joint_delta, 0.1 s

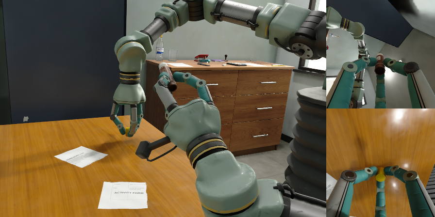R joints -47 113 13 93 -89 63 33, 406 -537 32, 0 1 -100, -76 65 1, 15, tips 0 -16 146, 13 8 146, -13 7 146. L joints 44 -5 -42 66 -55 67 -54, 491 -213 245, -15 -85 50, 90 10 43, 14, tips 0 15 146, 15 -9 146, -12 -7 146. Torso joints 246. Camera 810 234 341, -54 -80 -26, -83 55 6

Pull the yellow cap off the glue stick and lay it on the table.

R460501514495498470517485t501508497i488493493m510496495 L500500500500500500500486t501493497i490508494m507504496
